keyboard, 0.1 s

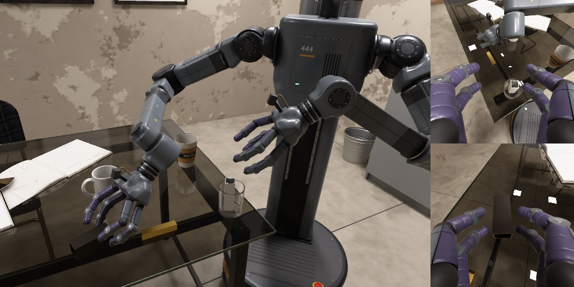R -280 589 617, -57 61 -55, -70 0 71, 62, tips 22 -41 176, 22 39 176, -22 39 176, -22 -39 176. L 92 392 709, -77 64 4, 6 0 100, 90, tips 22 54 176, 22 -55 176, -22 -54 176, -22 55 176. Camera 1381, 2 46 89, 100 -4 0

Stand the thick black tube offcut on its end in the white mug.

R> f1 z7
